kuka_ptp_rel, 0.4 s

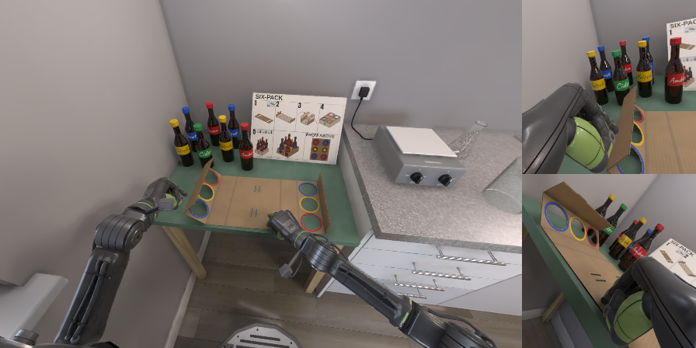R joints 20 29 -58 99 -4 -18 39, 459 15 10, 42 39 -82, 60 56 57, 0, tips 21 44 80, 17 51 125, 6 43 75, -10 40 66, -22 39 60. L joints -10 24 10 133 15 -57 45, 454 291 158, 54 -29 -79, -81 -45 -38, 0, tips 21 -44 80, 18 -45 123, 6 -43 75, -10 -40 66, -22 -39 60. Torso joints 455. Base. Head 6 45. Camera 99 9 627, 71 7 -70, 11 -99 0

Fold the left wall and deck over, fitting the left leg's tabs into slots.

L: PTP_REL {A1 -4.00, A2 2.69, A3 4.01, A4 -7.93, A5 7.27, A6 8.50, A7 -2.09}
